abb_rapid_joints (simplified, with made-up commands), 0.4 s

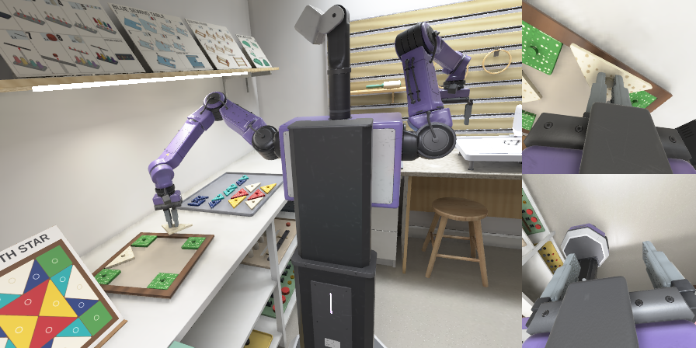R joints 162 -13 -27 98 45 -86 -5, 474 -346 323, 0 0 -100, 0 -100 0, 94. L joints 142 52 -104 112 86 -63 -111, -87 607 73, 0 -1 -100, 53 -85 1, 12. Torso joints 710. Base. Camera -834 -142 564, 86 41 -32, 40 -91 -11
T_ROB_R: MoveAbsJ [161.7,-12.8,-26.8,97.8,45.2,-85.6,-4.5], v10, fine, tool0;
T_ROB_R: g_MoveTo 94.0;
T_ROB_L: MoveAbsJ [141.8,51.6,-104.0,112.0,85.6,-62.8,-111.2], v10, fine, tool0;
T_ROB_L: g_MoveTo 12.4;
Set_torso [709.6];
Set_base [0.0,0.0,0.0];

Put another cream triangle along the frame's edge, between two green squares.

T_ROB_L: MoveAbsJ [143.3,58.1,-106.2,107.0,87.7,-62.8,-117.4], v100, fine, tool0;
T_ROB_L: g_MoveTo 0.0;
Set_base [-0.1,0.0,0.0];
